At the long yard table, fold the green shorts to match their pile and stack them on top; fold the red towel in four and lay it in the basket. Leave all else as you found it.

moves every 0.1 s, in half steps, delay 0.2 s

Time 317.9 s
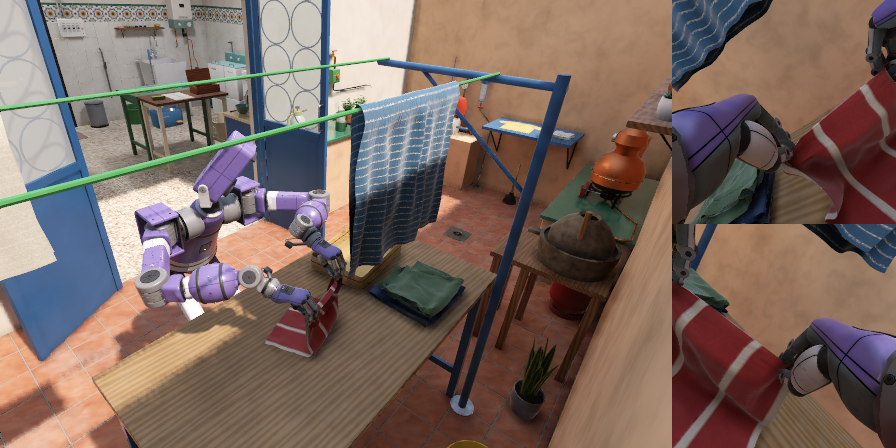C530 R487714479544589488586455477000t514551619i523561626m504560626r488552622e370692482 L507709525535589472431545556000t517453621i523444626m506446625r488452622e490688626

R475512509502498505500 L472516511
R475514509502498504500 L472516511502498504500e500498500
R475514509502498504500 L472518511502498505500
R475514509501498506500 L472518511504498505500
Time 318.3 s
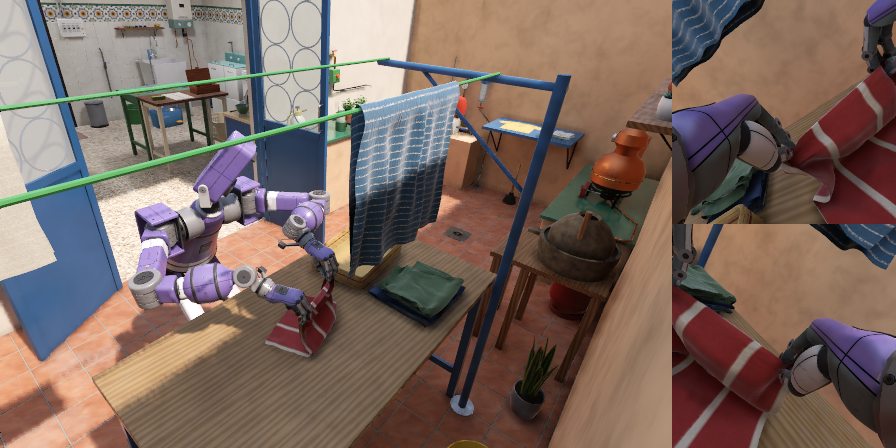C530 R481716481541591490588458478000t514551619i523561626m504560626r488552622e366692480 L500713527533591474429542556000t517453621i523444626m506446625r488452622e490688626

R477514508501498506500 L472520511504498505500
R477516508502498505500 L474522510504498505500
R478518510502498505500 L474522510
R478518510 L474522510503498503500
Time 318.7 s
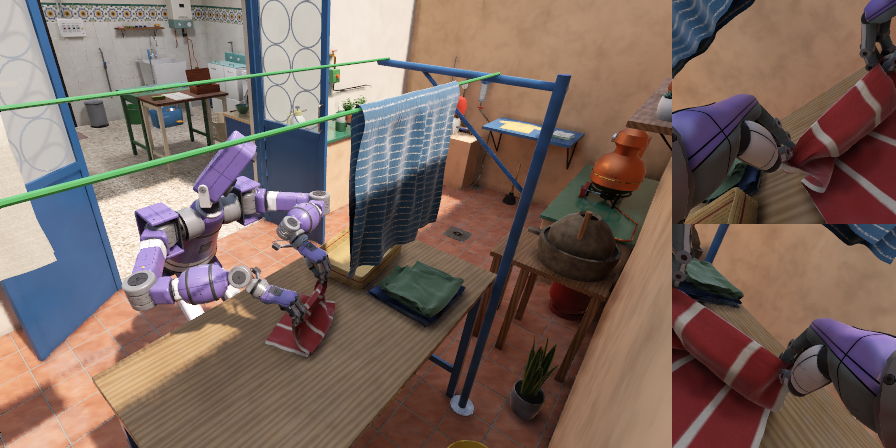C530 R476719483538592491590461479000t514551619i523561626m504560626r488552622e362693480 L494717530531592477426538556000t517453621i523444626m506446625r488452622e490689625

R480518509500498504500 L476522511504498505500
R481522506501498506500 L475524509504498505500
R481522506502498505500 L475526509502498505500
R482522508502498505500 L476526511502498505500e500504496
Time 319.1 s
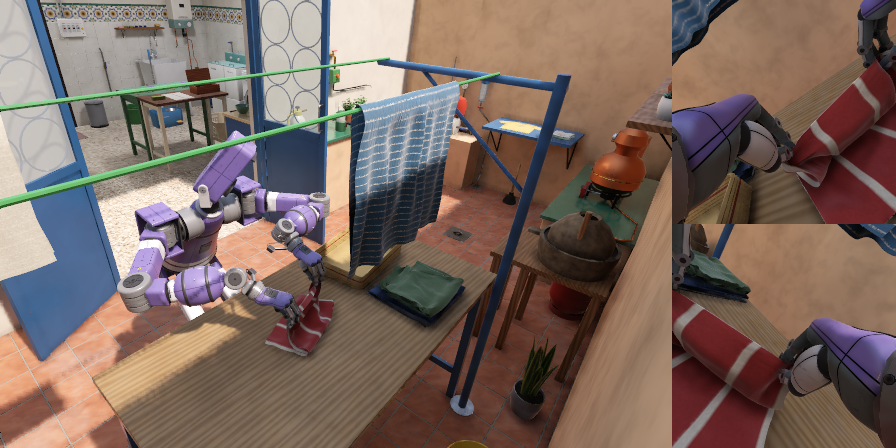C530 R472723485535593492591464480000t514551619i523561626m504560626r488552622e360694479 L489721532529594479425535556000t517453621i523444626m506446625r488452622e490691624

R484522507e488500499 L480524509503498503500
R485522505500498504500 L482524508503498503500
R488518503500498504500 L485522505
R491516504502498504500 L488516503502500504500
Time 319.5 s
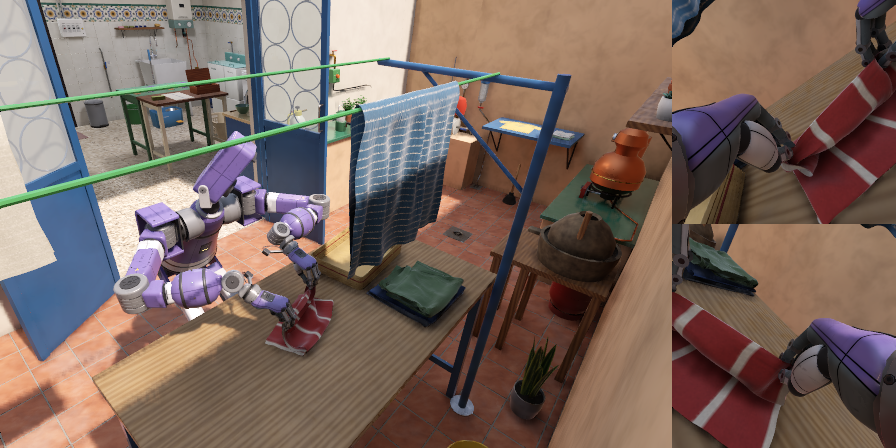C530 R468728486532594493592467480000t514551619i523561626m504560626r488552622e357695479 L484727534526595481423532556000t517453621i523444626m506446625r488452622e490692623

R495508502 L493508503
L496504502
hold
hold
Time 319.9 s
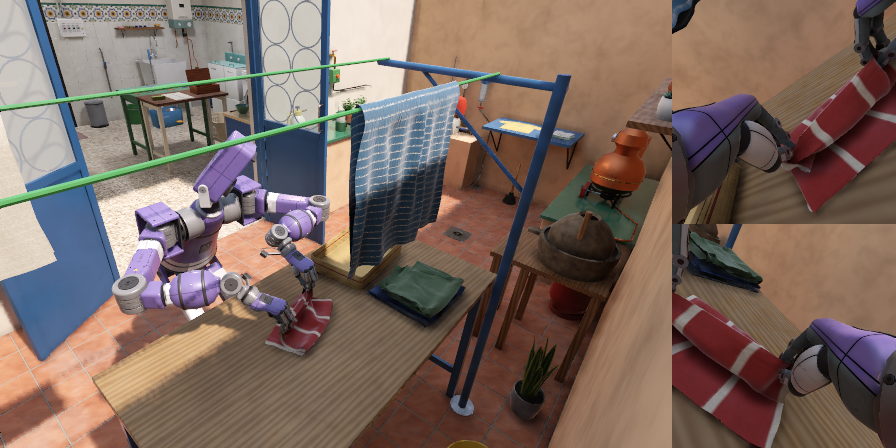C530 R466731487530595494593469481000t514551619i523561626m504560626r488552622e355695479 L482730535525595482423530556000t517453621i523444626m506446625r488452622e490694623

hold
R502496499 L502496499
R504492498499500498500 L504490498499498498500
R505484498 L508482499498500496500
R509478496500500496500 L512476497498500496500
